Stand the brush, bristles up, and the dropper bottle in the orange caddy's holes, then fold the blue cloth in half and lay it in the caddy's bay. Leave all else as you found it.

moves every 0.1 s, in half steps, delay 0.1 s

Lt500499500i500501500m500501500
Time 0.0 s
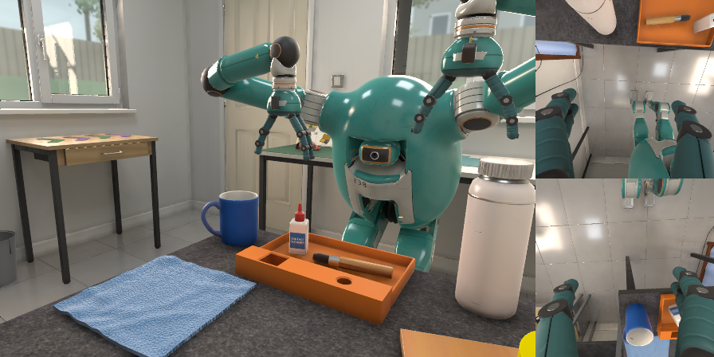C512 R509529468500600499582500443126t500425646i512574647m488574647e461484524 L585510405499600501418499557126t500575645i512426647m488426647e658466410

L500478500t500491500i500509500m500509500
L500446500t500488500i500512500m500512500
L500446500t500489500i500511500m500511500
L500474500t500492500i500511500m500511500
Lt500493500i500511500m500511500
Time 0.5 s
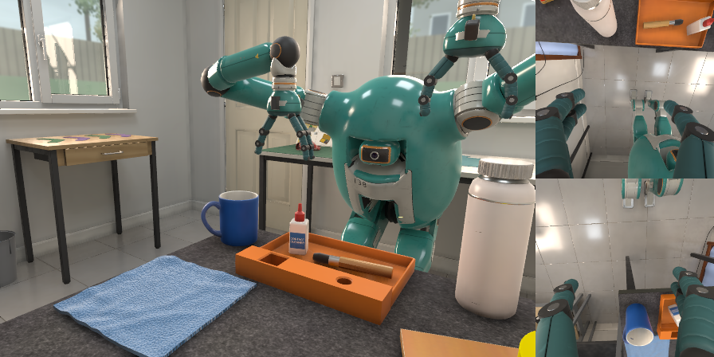C512 R509529468500600499582500443126t500425646i512574647m488574647e461484524 L585501405499600501418499557107t500563646i512439647m488439647e657464410

Lt500494500i500511500m500511500
Lt500494500i500511500m500511500
Lt500494500i500511500m500511500
Lt500493500i500511500m500511500 B501500500
Lt500492500i500511500m500511500 B508497501
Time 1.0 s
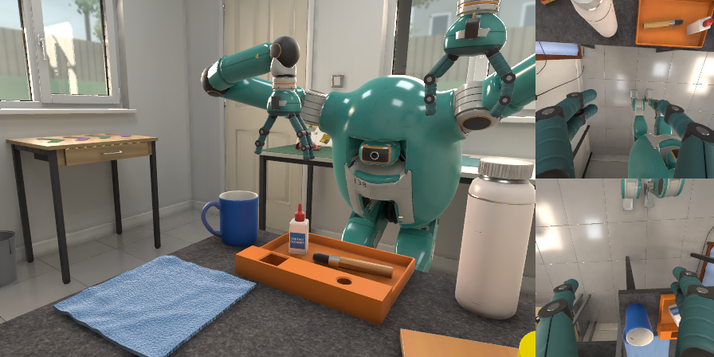C512 R509529468500600499582500443126t500425646i512574647m488574647e461484524 L585501405499600501418499557081t500553646i512455647m488455647e657464410

Lt500491500i500512500m500512500 B520493503
Lt500491500i500512500m500512500 B533489505
L492502495t500491500i500505500m500505500 B545486506
Lt500491500i500506500m500506500 B553483508
Lt500489500 B557481509
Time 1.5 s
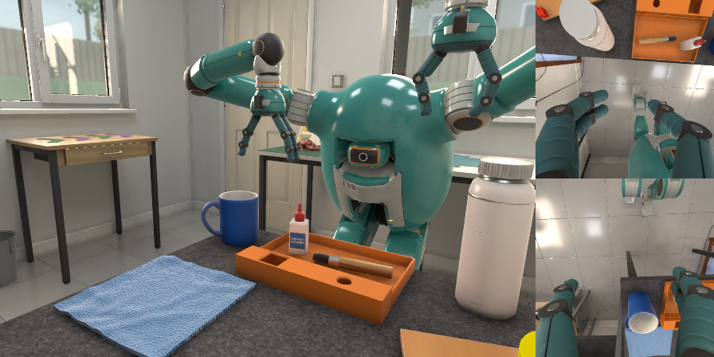C512 R497529457500600499583500444126t500425646i512574647m488574647e450484514 L574501395499600501417499556054t500540646i512469647m488469647e647464403

Lt500499499i500502499m500502499 B558481508
Lt500493498i500507498m500507498 B555482508
Lt500495500i500501500m500501500 B549484507
Lt500495500 B541487506
Lt500500501i500499500m500499500 B530490504
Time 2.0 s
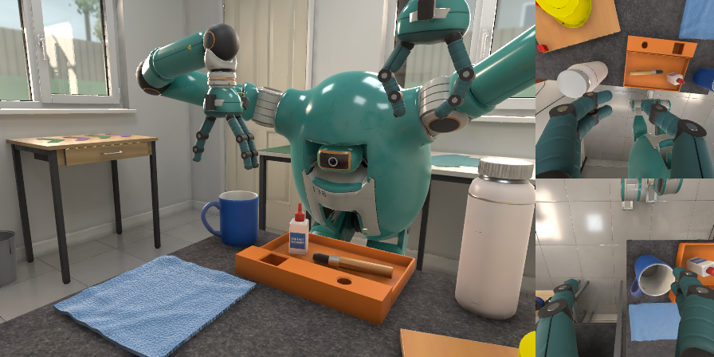C512 R474529435500600499584500446126t500425646i512574647m488574647e425484491 L553501375499600501416499554039t500530645i512475646m488475646e626464385

Lt500493499i500505499m500505499 B516494503
Lt500498500i500499500m500499500
hold
hold
hold
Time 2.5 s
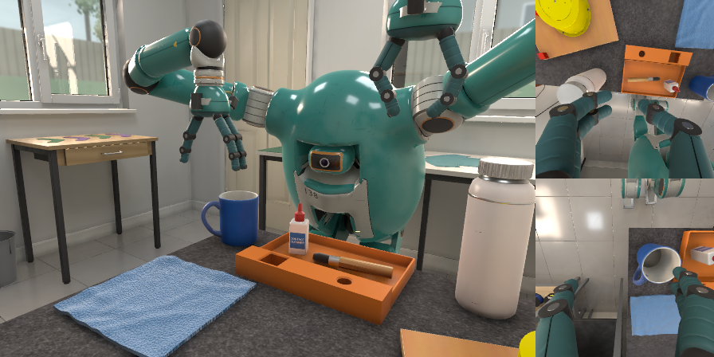C512 R470529431500600499585500447126t500425646i512574647m488574647e419484484 L550501372499600501415499553037t500527645i512474646m488474646e620464380

hold
hold
hold
R511500493500492500500t500507500i500493500m500493500 L490510481500492500500
R522502484500482500500t500512500i500488500m500488500 L476522459500484500500
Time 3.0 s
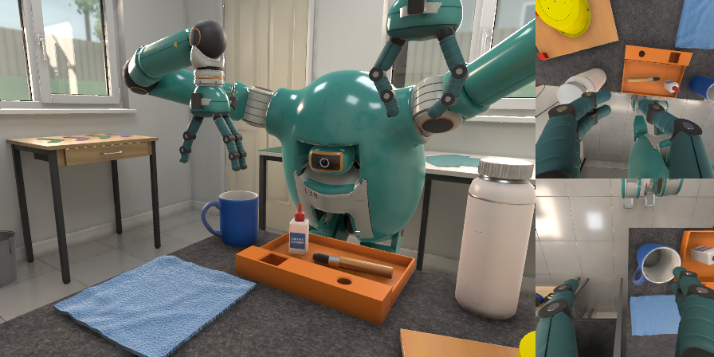C512 R470529430500600499585500448126t500425646i512573647m488573647e419484484 L549501371499600501415499553038t500528645i512473646m488473646e620464380

R533502477500472500500t500511500i500489500m500489500 L462536440500476500500
R541502472498466500500t500509499i500490499m500490499 L455544427500468500500
R545502471498464500500t500507500i500489500m500489500 L452546421498466500500e444508480
R545502471498464500500t500506500i500489500m500489500 L452546419498466500500e440508482
R545502471498464498500t500506500i500488500m500488500 L450546418498466500500e437512483
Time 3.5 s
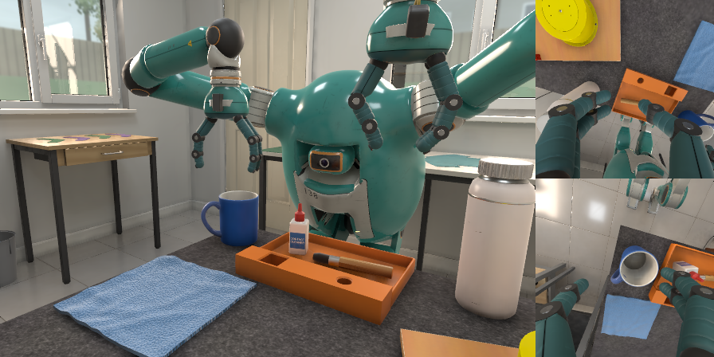C512 R480529423500600498597500474097t500441646i512555647m488555647e423485473 L538511353500600501404500529038t500528645i512473646m488473646e609466376

R546502469498464498500t500507500i500489500m500489500 L452544421498466500500
R545502471498464500500t500507500i500489500m500489500 L461536434498472500500
R545500471498464500500t500508500i500488500m500488500 L469528451498480500500
R545500471500464500500t500508500i500488500m500488500 L481518470498486502500
R543502470498464500500t500509500i500490500m500490500 L490510483498492502500
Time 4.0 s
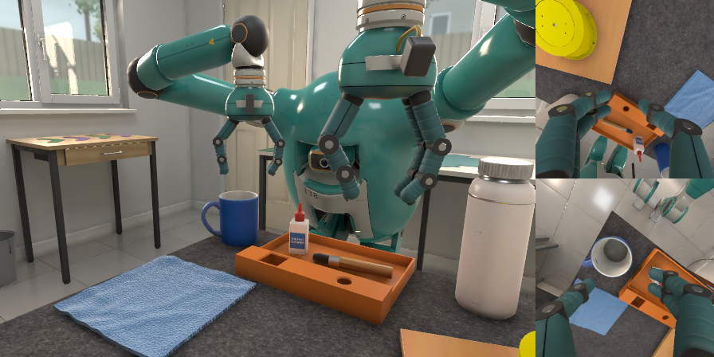C512 R493530415501600498600499508070t500451646i512538647m488538647e431487460 L527521336501600501400501504038t500528645i512473646m488473646e592471372

R545502471498464500500t500509500i500495500m500495500e534498463 L497504492
R545502471498464498500t500509500i500497500m500497500
R545504471498464498500t500511500i500498500m500498500 L500500500
R546504469498464500500t500505499i500494499m500494499
R546504469498464500500t500503500i500499500m500499500
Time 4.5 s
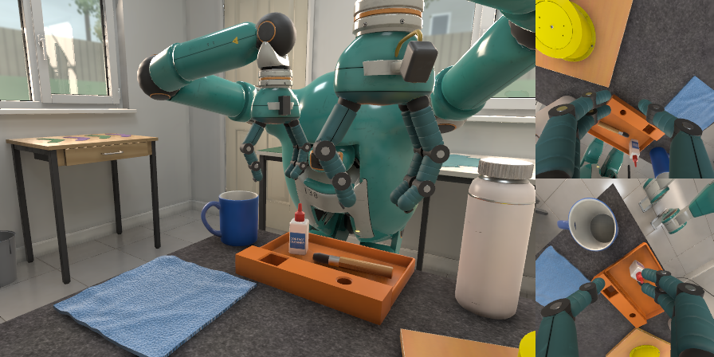C512 R505530407503600497591499541048t500465646i512531647m488531647e440488449 L527522334500600500400500501038t500528645i512473646m488473646e591471372

R548508469498464500500t500505499i500497499m500497499
R548512469498464500500t500503500i500502500m500502500
R550514467498464500500
R552522465498464498500
R554530465498464498500
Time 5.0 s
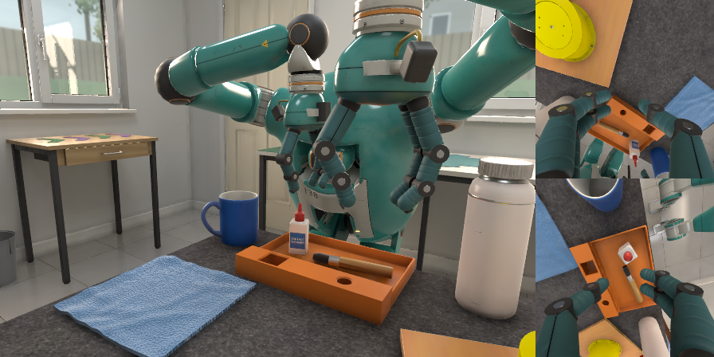C512 R518533398503600497572499570043t500469645i512529646m488529646e453490439 L527522334500600500400500501038t500528645i512473646m488473646e591471372

R556546464498466500500e551518473
R556558464498468500500
R548554469498474500500
R537544476498482500500
R524530484498490500500
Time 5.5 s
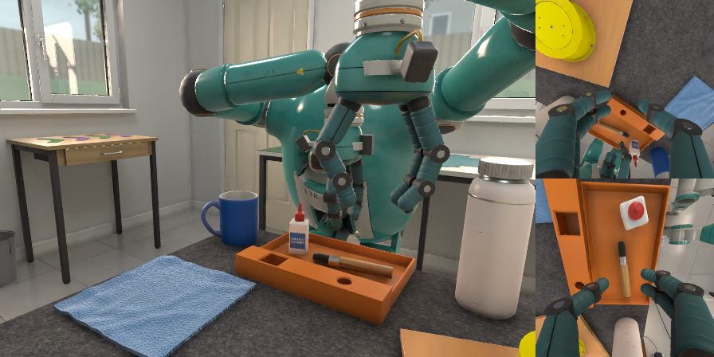C512 R532546389504600498549500587043t500469645i512530646m488530646e467497432 L527522334500600500400500502038t500528645i512473646m488473646e591472372

R513518491498494498500
hold
hold
R500500500500500500500
hold
R500504502t500504500i500496500m500496500
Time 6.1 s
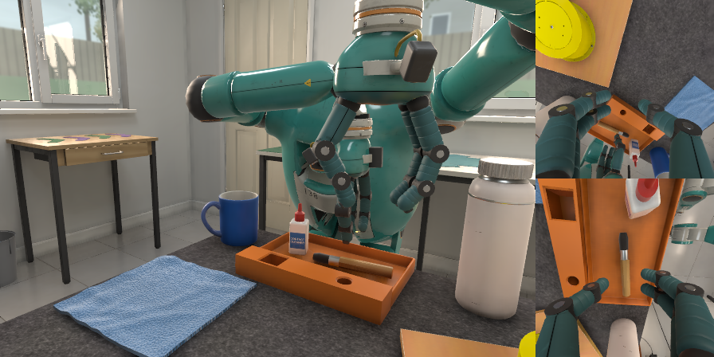C512 R534550387505600498546500589043t500469645i512530646m488530646e470499431 L527522334500600500400500502038t500528645i512473646m488473646e591472372

R500524502t500505500i500495500m500495500
R500548502500500502500t500505500
R500560502t500505500i500495500m500495500
R500556502t500505500i500495500m500495500
R500540502t500505500
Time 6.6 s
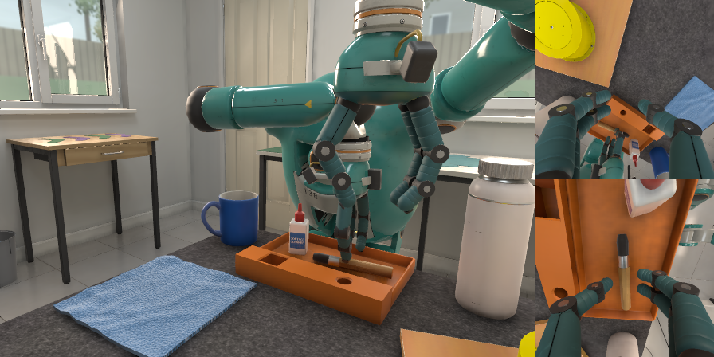C512 R534560387504600498546500589031t500476645i512524646m488524646e470504431 L527522334500600500400500501038t500528645i512473646m488473646e591472372

R500522502t500505500i500496500m500496500
R500510500t500505500i500496500m500496500
R500504500t500505500i500496500m500496500
Rt500505500i500496500m500496500
R500502498t500505500i500495500m500496500
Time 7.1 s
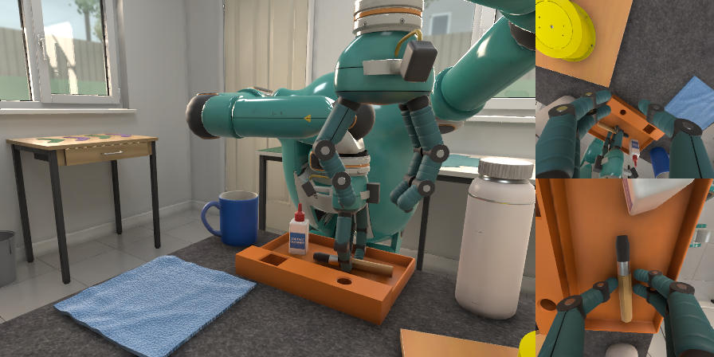C512 R534564388504600498546500589019t500483645i512520646m488518646e470508431 L527522334500600500400500501038t500528645i512473646m488473646e591472372

Rt500502500m500500501
R498500498t500499500i500495500
Rt500502500i500499500m500498500
Rt500510496i500494498m500492497
R500502500t500518492i500489495m500486494
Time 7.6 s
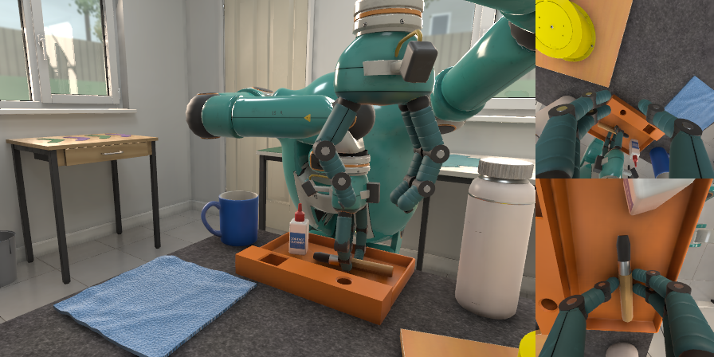C512 R534564387504600498546500589017t500484646i512518647m488518647e470508431 L527522334500600500400500501038t500528645i512473646m488473646e591472372

Rt500522489i500484493m500483493
hold
hold
R500486500497494506500
R502470500495488514500
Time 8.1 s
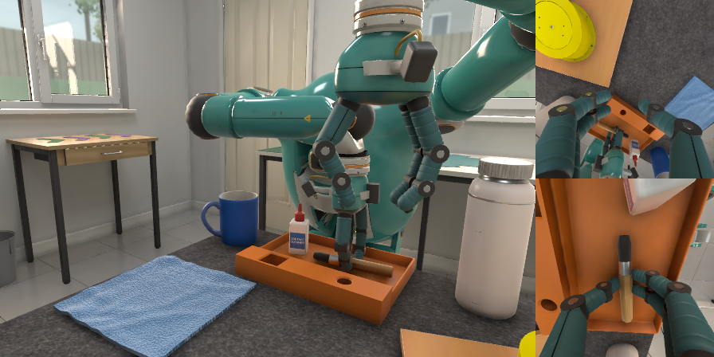C512 R534564387504600497545501589012t500486645i512516646m488516646e470508431 L527522334500600500400500501038t500528645i512473646m488473646e591472372

R504456500492482521500
R502452498489478525500
R501458494489478527500
R499466492489478529500
R499474490489478529500
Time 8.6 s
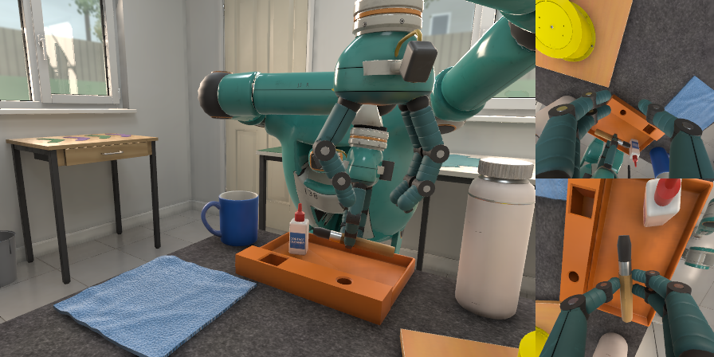C512 R534553386483598488527516595012t500487645i512516646m488516646e477498429 L527522334500600500400500502038t500528645i512473646m488473646e591472372

R499480488489476527500
R497484486487476527500
R497488486487478529500
R497488488489478529500
R497488488489476527500
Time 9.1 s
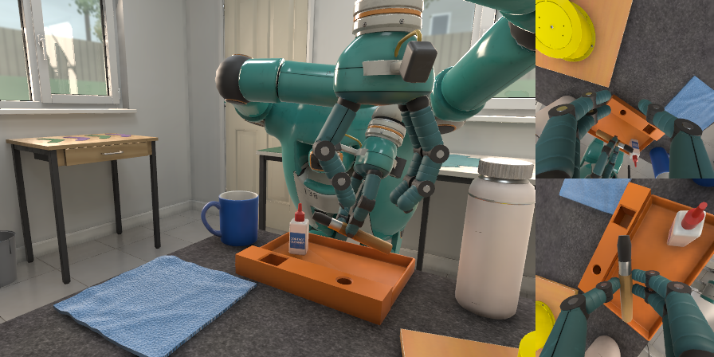C512 R533548383463588472500530595012t500487645i512516646m488516646e485490428 L527522334500600500400500502038t500528645i512473646m488473646e591472372

R497488486487476527500
R497488486487478527500e526472505
R497486486489478527500e524474504
R495486487489478527500
R495488487489476527500
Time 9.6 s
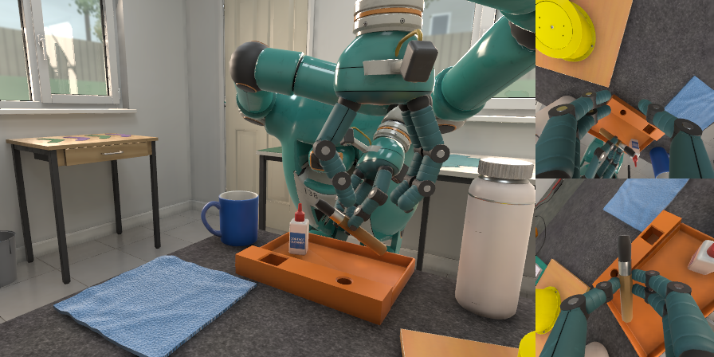C512 R532544378450573454471536588012t500487645i512516646m488516646e492484429 L527522334500600500400500501038t500528645i512473646m488473646e591472372

R495490485489476527500
R497490486487478527500
R497488488487478527500
R495488487489476529500
R494488485489476529500
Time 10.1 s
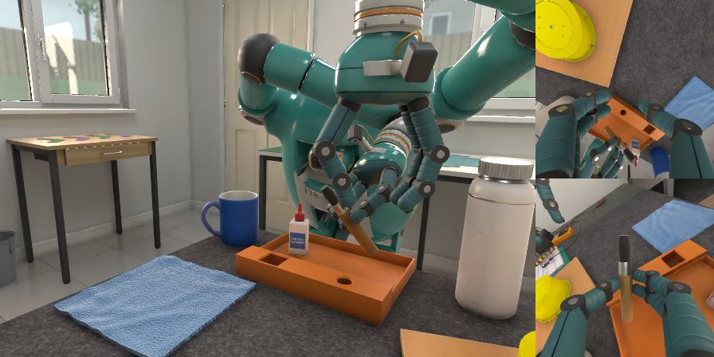C512 R530540374445553435443534575012t500487645i512516646m488516646e496480430 L527522334500600500400500501038t500528645i512473646m488473646e591471372

R495490485489478527500
R495490487487478527500
R495494487487476527500
R493496487489476527500
R494498485489478527500
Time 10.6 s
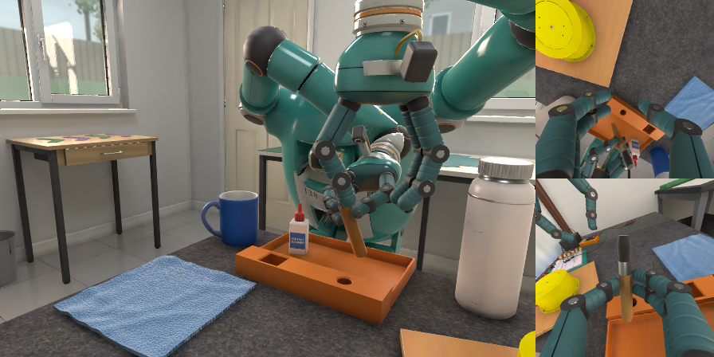C512 R529537370450530419421523557012t500487645i512516646m488516646e499476431 L527522334500600500400500502038t500528645i512473646m488473646e591471372

R493504487489478527500
R495510487489478527500
R495516487489478527500
R495518489490480521500
R495514493492486515500
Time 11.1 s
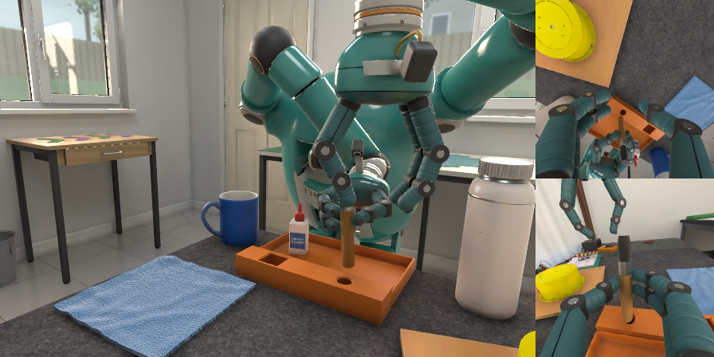C512 R528539366463510408408506538012t500487645i512516646m488516646e502476432 L527522334500600500400500501038t500528645i512473646m488473646e591471372

R496510496497492512500
R500506498497494508500
hold
hold
R498500500
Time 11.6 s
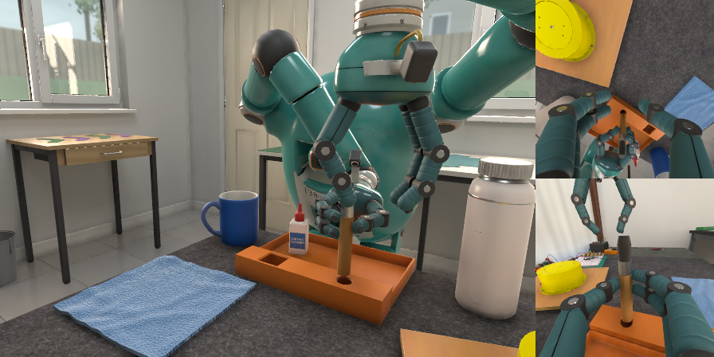C512 R527540365469505405405500531012t500487645i512516646m488516646e503478431 L527522334500600500400500501038t500528645i512473646m488473646e591471372

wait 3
R502502500
R504506498
R504508498498500502500
R502510500
R500510500500500500500
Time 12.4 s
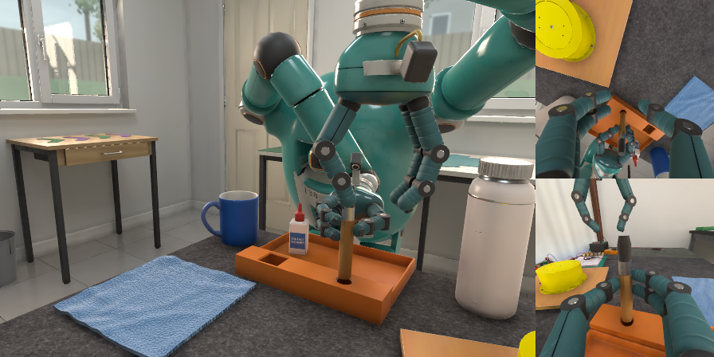C512 R528542365468504405405499532012t500487645i512516646m488516646e504479431 L527522334500600500400500501038t500528645i512473646m488473646e591471372

R500512500
R500512500
R500512500
R500510500
R500510500
